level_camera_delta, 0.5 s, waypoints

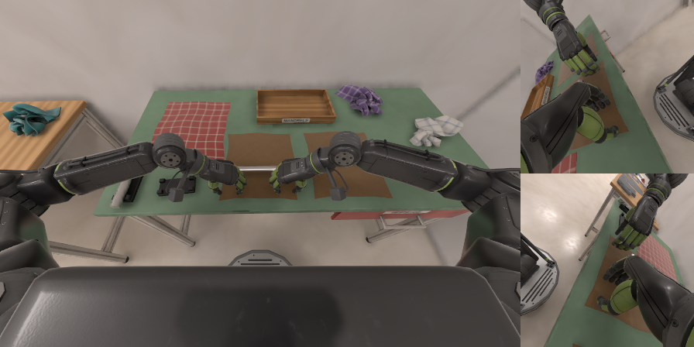R 86 500 249, 0 100 0, -100 0 9, 36, tips 16 23 124, 21 72 125, 4 75 125, -12 77 122, -28 79 109. L -101 504 247, 0 100 -1, -100 0 -10, 45, tips 15 -17 124, 21 -77 125, 4 -77 125, -13 -77 121, -27 -79 109. Base. Head 0 58. Camera 1388, 0 85 53, 100 0 0

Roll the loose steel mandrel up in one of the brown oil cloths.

R500511500499501500509t500494500i500504500m500501500r500500500l500501500 L500511500501500500501t501501500i500499501m500500499l500500500 B500500500 E500500
